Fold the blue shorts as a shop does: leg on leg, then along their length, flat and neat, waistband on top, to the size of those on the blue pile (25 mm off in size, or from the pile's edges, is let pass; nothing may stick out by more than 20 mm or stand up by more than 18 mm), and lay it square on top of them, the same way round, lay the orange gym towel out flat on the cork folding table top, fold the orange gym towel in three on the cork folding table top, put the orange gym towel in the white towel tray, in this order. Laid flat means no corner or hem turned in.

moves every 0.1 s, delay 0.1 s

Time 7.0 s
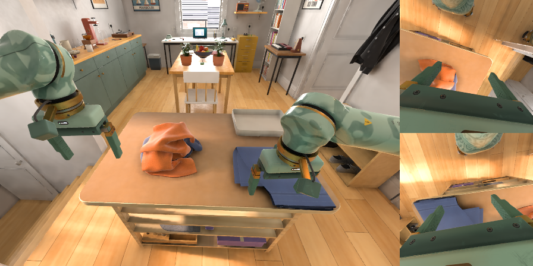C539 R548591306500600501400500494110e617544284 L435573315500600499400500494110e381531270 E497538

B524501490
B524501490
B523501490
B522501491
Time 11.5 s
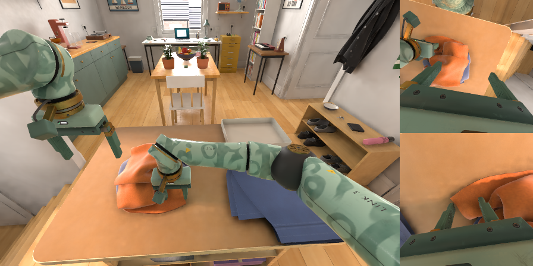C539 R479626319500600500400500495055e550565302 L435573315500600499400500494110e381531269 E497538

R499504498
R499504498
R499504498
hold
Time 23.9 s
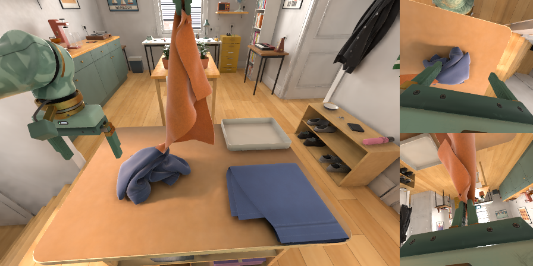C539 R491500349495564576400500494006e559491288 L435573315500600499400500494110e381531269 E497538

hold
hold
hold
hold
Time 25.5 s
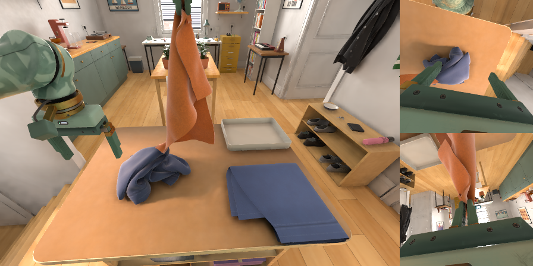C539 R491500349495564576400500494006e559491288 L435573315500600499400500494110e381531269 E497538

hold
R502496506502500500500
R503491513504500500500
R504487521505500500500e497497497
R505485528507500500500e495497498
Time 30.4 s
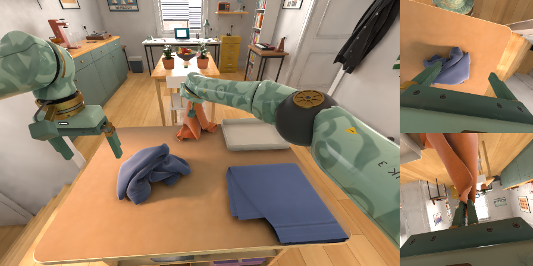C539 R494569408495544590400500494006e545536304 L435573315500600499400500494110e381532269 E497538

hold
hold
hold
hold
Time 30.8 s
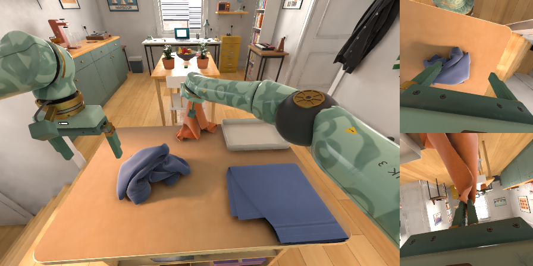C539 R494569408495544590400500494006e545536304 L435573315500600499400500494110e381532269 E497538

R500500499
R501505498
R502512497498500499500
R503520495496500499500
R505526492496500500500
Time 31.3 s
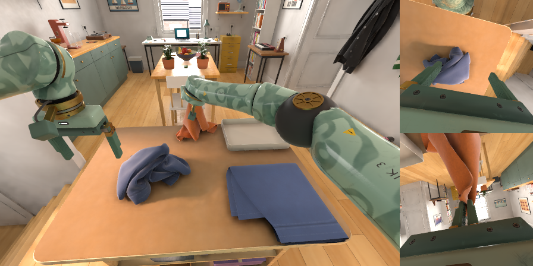C539 R495573407495546589400500494006e545537304 L435573315500600499400500494110e381532269 E497538

R506530490495500500500
R507531490494500500500
R507531489494500500500
R507531488494500500500
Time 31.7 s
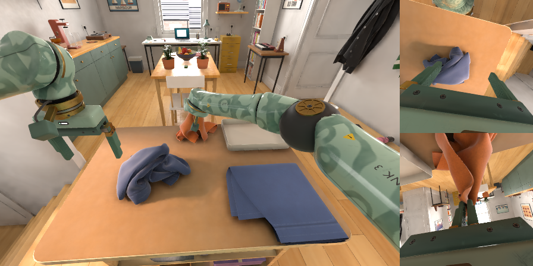C539 R498586403495553585400500495006e549540305 L435573315500600499400500494110e381532269 E497538

R508530488493500499500
R509529487492500499500
R509529485491500500500
R510529484491500500500
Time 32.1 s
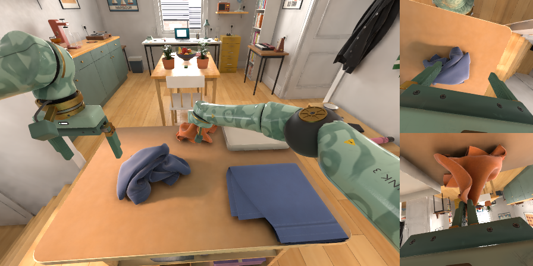C539 R501599398496561579400500494006e552544306 L435573315500600499400500494110e381532269 E497538

R511529484490500500500
R512528483490500499500
R512527482490500499500
R512527481490500500500
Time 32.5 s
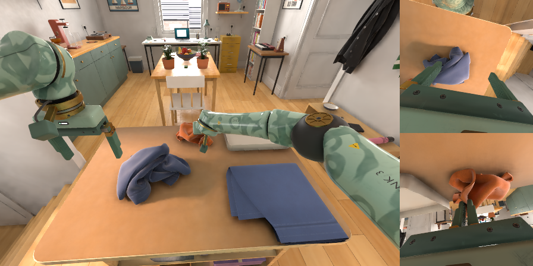C539 R506612391496572569400500494006e557547306 L435573315500600499400500494110e381532269 E497538

R512524482491500500500
R512520484492500500500
R508515487494500500500
R505509491496500500500
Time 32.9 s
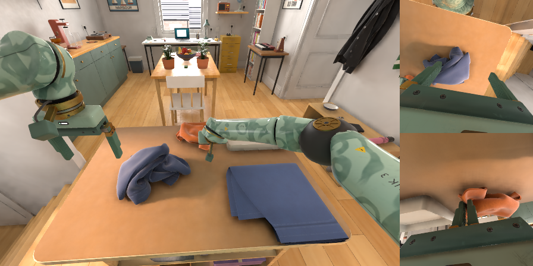C539 R511622384496580560400500494006e562550306 L435573315500600499400500494110e381532269 E497538

R503504495
hold
hold
hold
R500499500500500500521
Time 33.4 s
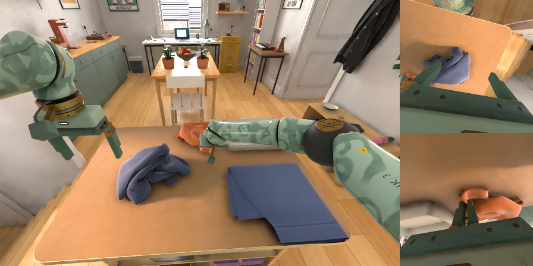C539 R512624382496582558400500494006e564551306 L435573315500600499400500494110e381532270 E497538

hold
hold
hold
R500500499500500500528
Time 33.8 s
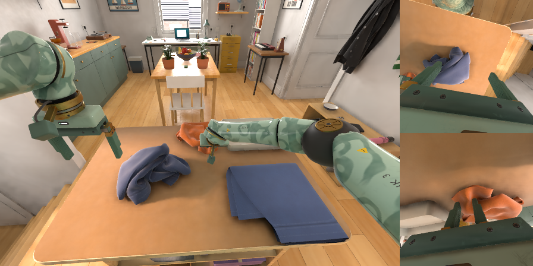C539 R512624382496582557400500494027e563551306 L435573315500600499400500494110e381532269 E497538

hold
hold
R500499500
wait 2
R501492495499500499500
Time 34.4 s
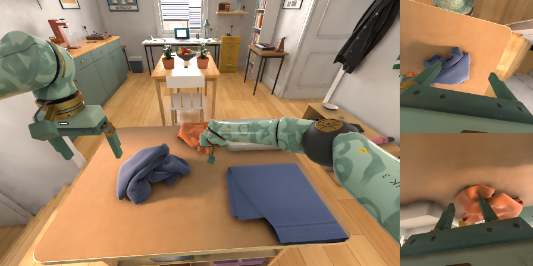C539 R512624382496582557400500494055e563551306 L435573315500600499400500494110e381532270 E497538

R502484491497500499500
R504474485496500500500
R507467480494500500500
R509466476493500500500
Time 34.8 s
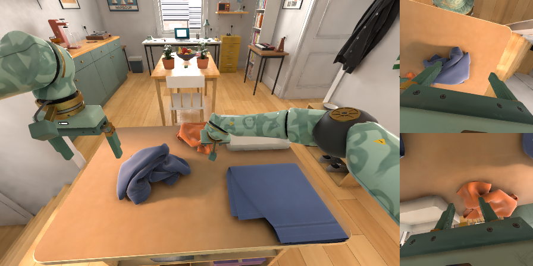C539 R513616378497584554400500494055e567545306 L435573315500600499400500494110e381532269 E497538

R511468473491500500500
R514469471490500500500e524476494
R516469469489500499500e525478492
R519471468489500499500e524479491
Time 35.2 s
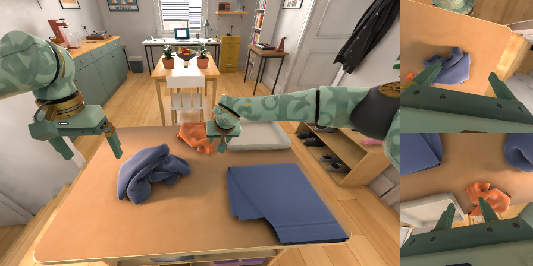C539 R519602366497590543400500494055e577533304 L435573315500600499400500494110e381531269 E497538

R521472468489501500500e524478489
R524474467489501500500
R527476465489500499500
R529478464489500499500
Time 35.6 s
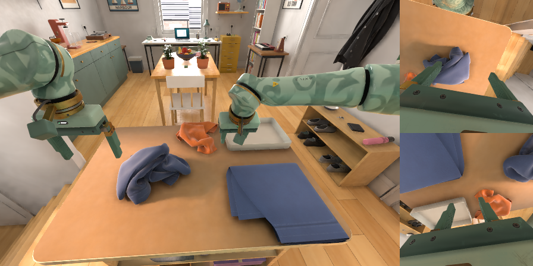C539 R529590352498596529400500494055e589523299 L435573315500600499400500494110e381531269 E497538

R531479464489500500500
R531482465489500500500
R529486468490500499500
R522491476493500499500
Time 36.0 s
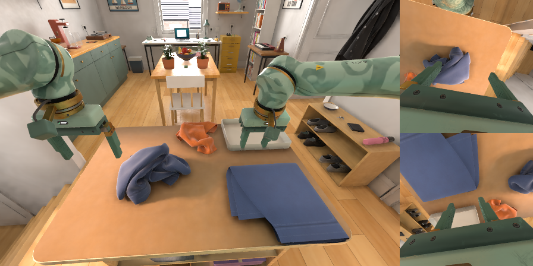C539 R542582337499599515400499494055e602517291 L435573315500600499400500494110e381531269 E497538

R514495485495500500500
R507497492
hold
hold
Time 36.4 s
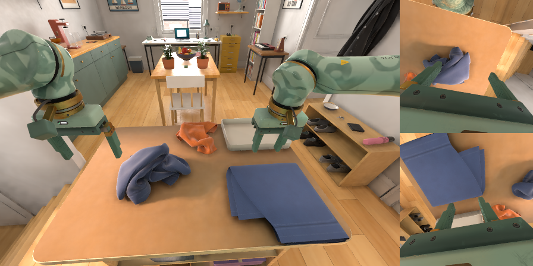C539 R547580332499600509400499494055e608516286 L435573315500600499400500494110e381531269 E497538

hold
L501501499500503500497
L502504497500507500491
L503507496500511500500
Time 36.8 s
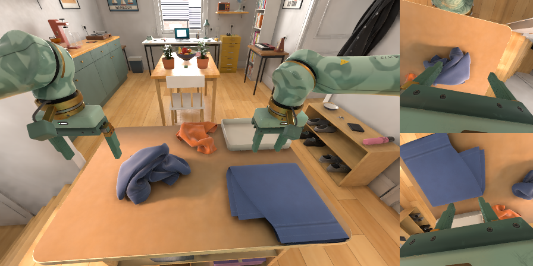C539 R547580332499600509400499494055e608516287 L435573315500600499400500497101e381532269 E497538

L504509496500514500493
L505512496500516500500
L506514496501517500493
L506516497501518500500
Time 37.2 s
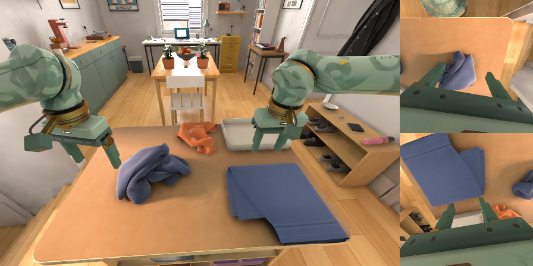C539 R547580332499600509400500494055e608516287 L437578313500600499402500519087e381535270 E497538

L506517497500518500493
L507518498500517500500
L508519498500517500493
L508519498500518500500
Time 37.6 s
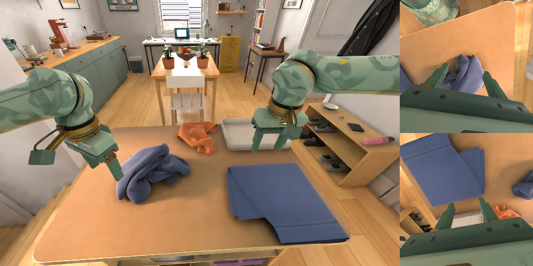C539 R547580332499600509400500494055e608516287 L440586312500600499411500545073e382541271 E497538

L507520499501518500493
L507521500501518500500
L508522500500517500494
L508522500500517500500e506522502
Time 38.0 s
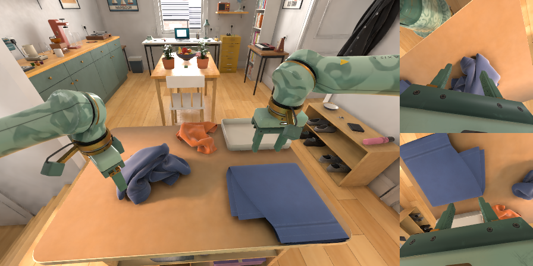C539 R547580332499600509400500494055e608516287 L443595312500600500426500567060e383549273 E497538

L508523500500518500500
L509525503501518500500
L509526507501517500496
L509526509500516500500
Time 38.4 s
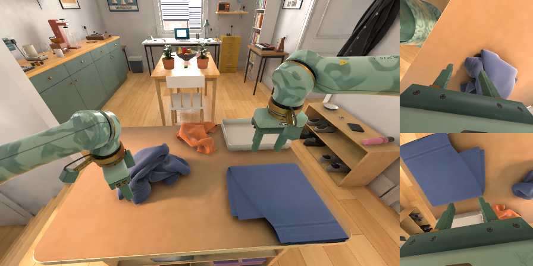C539 R547580332499600509400500494055e608516287 L447606314500600500447500585056e386558274 E497538

L508524510500514500500
L506518507501510500500
L504511504501506500500
L502505502500503500500
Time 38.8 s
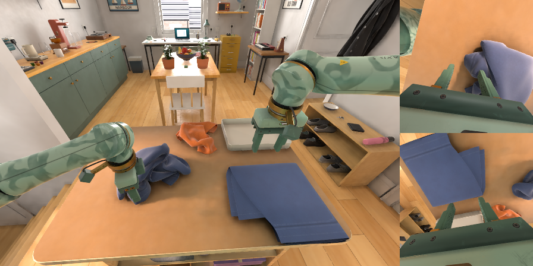C539 R547580332499600509400500494055e607516287 L449616317500600500464500593056e391566275 E497538

hold
hold
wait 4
L500498499
hold
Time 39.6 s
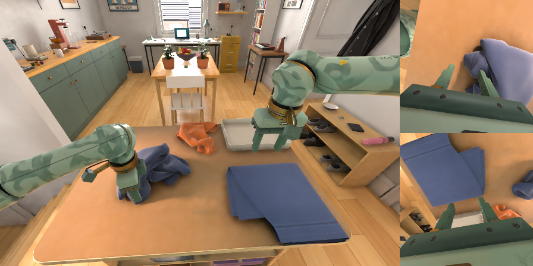C539 R547580332499600509400500494055e607516287 L450616318500600499465500594056e392567276 E497538

hold
L500500500
L499501500
L498503501
L497507503501501500500
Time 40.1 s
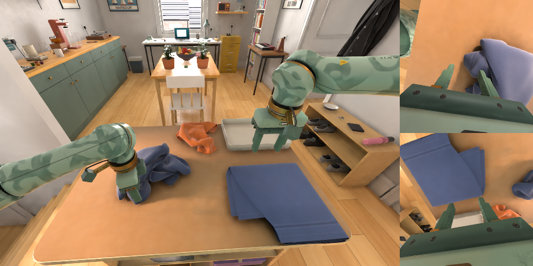C539 R547580332499600509400500494055e607516287 L450616318500600499465500594056e392567276 E497538

L497512504501502500500
L496517504500503500500
L497518502
L499517500
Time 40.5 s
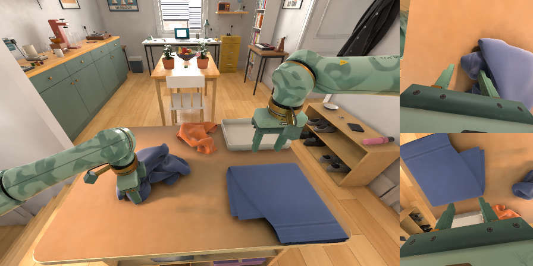C539 R547580332499600509400499494055e607516287 L448621319500600500468500595056e392570274 E497538

L500512500e503511496
L500508500
hold
L500501500
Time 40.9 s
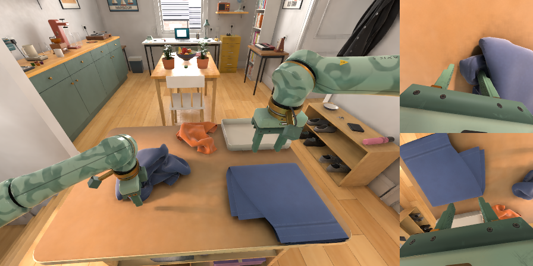C539 R547580332499600509400499494055e607516287 L448627320500600500468500595056e393575273 E497538

hold
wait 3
L500501499
L500502499
L500503500
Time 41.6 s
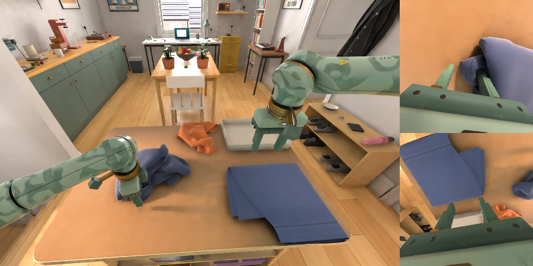C539 R547580332499600509400500494055e607516287 L448628320500600500468500595056e393575273 E497538

L500503500
hold
hold
L500501499500500499490
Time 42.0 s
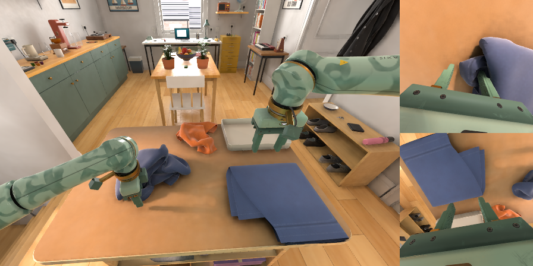C539 R547580332499600509400500494055e607516287 L448628320500600500468500595056e393575273 E497538

hold
L500501499499500500500
hold
hold
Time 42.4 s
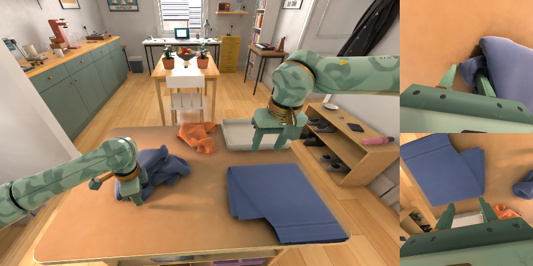C539 R547580332499600509400500494055e607516287 L448629320500600500468500595046e393576272 E497538

L500500500500500500491
hold
hold
L500500499500500500490
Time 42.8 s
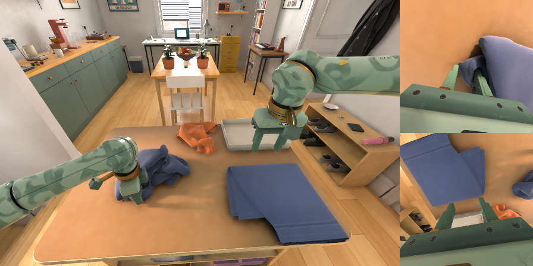C539 R547580332499600509400500494055e607516287 L448629320500600500468500595037e393575273 E497538

hold
hold
hold
L500500499499500500490
hold
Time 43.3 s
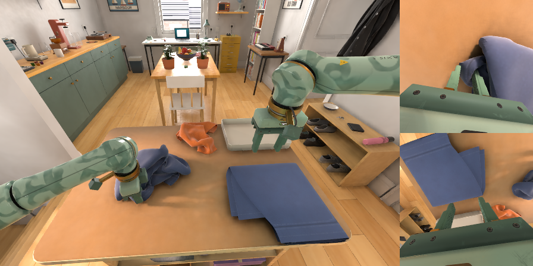C539 R547580332499600509400500494055e607516287 L448629320500600500468500595017e393575272 E497538

hold
hold
L500500500500500500492
hold
hold
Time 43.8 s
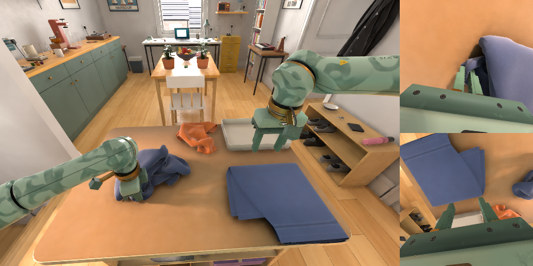C539 R547580332499600509400500494055e607516287 L448629320500600500469500595010e393575273 E497538

hold
L500500499500500500495
L500500499500500500495
hold
hold
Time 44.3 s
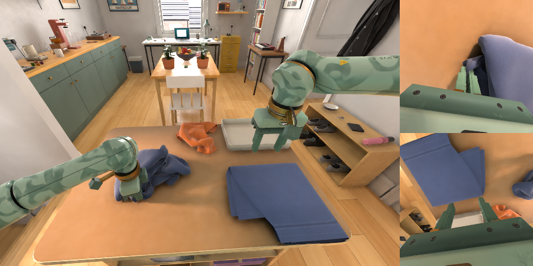C539 R547580332499600509400500494055e607516287 L448629320500600500468500595005e393575273 E497538

hold
L500500499500500500490
hold
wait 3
L500495499
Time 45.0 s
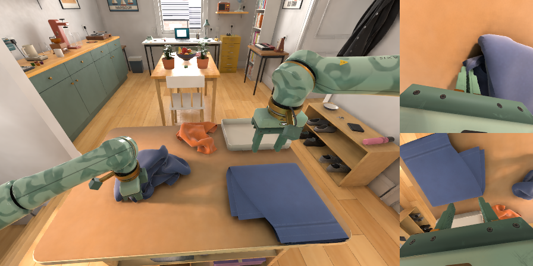C539 R547580332499600509400500494055e607516287 L448628320500600500468500595004e393575273 E497538

L499488499500501500500
L497479498500502500500
L496472498500502500500
L495469497500502500500
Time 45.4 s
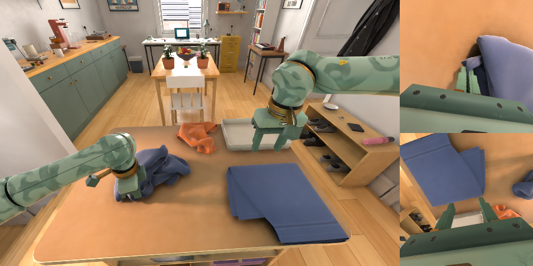C539 R547580332499600509400500494055e607516287 L447624319500600500470500595003e392572273 E497538

L494467496500503500500
L492468496500503500500
L492468496499502500500
L491468496499502500500
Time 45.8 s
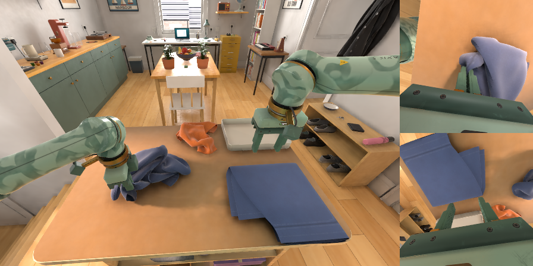C539 R547580332499600509400499494055e607516287 L445610318500600501473499596003e388564274 E497538

L490469496500503500500
L488470496500503500500
L486470495499503501500
L486470495499503501500
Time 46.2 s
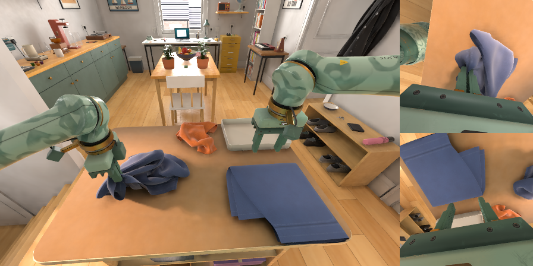C539 R547580332499600509400499494055e607516287 L440596316500600500477500597003e384555273 E497538

L485470495500503500500e491485492
L483471494500503500500
L481472494500503501500
L482474494500503501500
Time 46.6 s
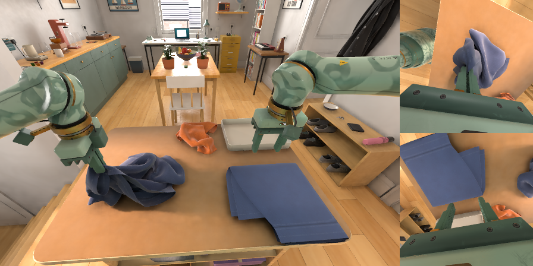C539 R547580332499600509400499494055e607516287 L433584314500600500482500598003e380547269 E497538

L484478495500502500500
L488484496499502500500
L492489497
hold
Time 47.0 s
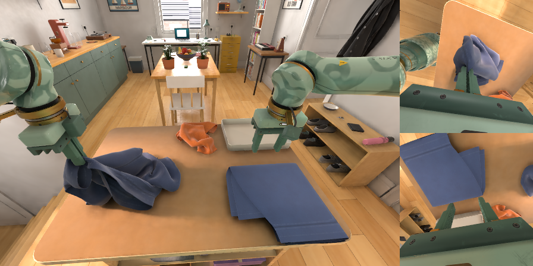C539 R547580332499600509400500494055e608516287 L427574312500600500485500599003e377541265 E497538

L499498499
hold
hold
hold
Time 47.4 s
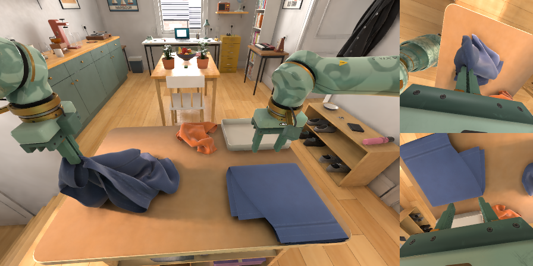C539 R547580332499600509400500494055e607516287 L426573312500600499486501599003e376540264 E497538

hold
hold
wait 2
R495500498500503500500
R488500497499507501500
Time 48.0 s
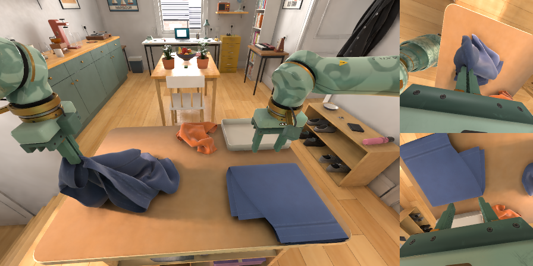C539 R547580332499600509400499495055e607516287 L426573312500600500486500599003e376540264 E497538

R480500496498511503500
R473501495498515504500 L500499500
R469503494498517505500
R468503494498518505500
